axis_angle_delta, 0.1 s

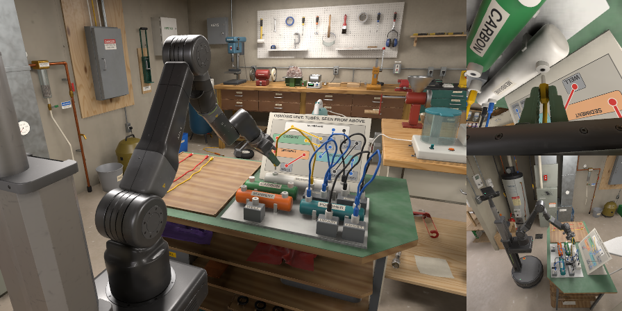R 700 -154 1003, 44 -44 -78, 69 73 -2, 12. Base. Camera -433 -467 1445, 86 37 -33, 39 -92 -2

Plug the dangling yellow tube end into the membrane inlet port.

position: 0.0 0.0 -0.4; rotation: 0.09 -0.51 -0.86 0.6; gripper: 0.0
base: 0.0 0.0 0.0
